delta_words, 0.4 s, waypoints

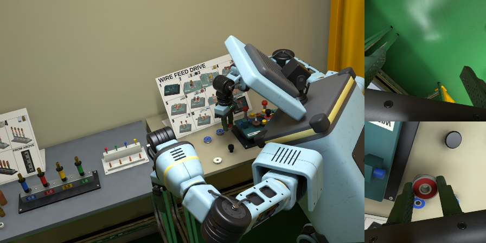R 58 1028 1496, 1 100 0, -62 1 -79, 33. L -152 869 925, 0 100 0, -53 0 -85, 110. Base. Camera 1118, -8 54 83, 99 14 0

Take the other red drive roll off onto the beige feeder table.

R left 20 down 44 near 4 ccw 5 close 33 L right 0 B500500500
